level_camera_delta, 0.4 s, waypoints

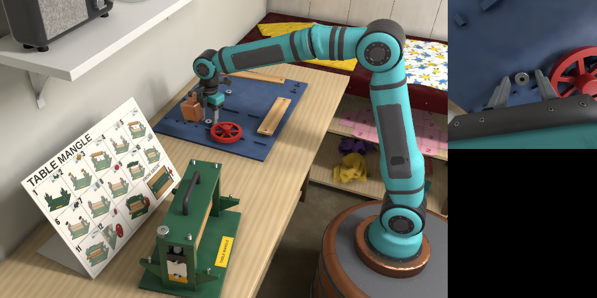R -46 905 1346, -1 100 0, 78 0 -63, 48. Base. Camera 934, 1 61 79, 100 -1 0

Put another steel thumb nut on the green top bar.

R500505500500500499466 B500500500
